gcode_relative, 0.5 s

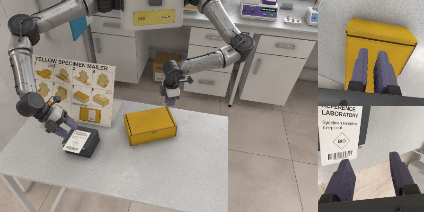R 530 -442 989, 15 62 -77, 0 78 63, 51. L 429 3 968, 0 0 -100, 100 6 0, 13. Base. Camera 1256 -259 1758, -70 18 -69, 22 97 2

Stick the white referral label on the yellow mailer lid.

T1 G91 G1 X5.8 Y-72.4 Z-57.2 A5.9 B5.0 C-15.8 S51.4
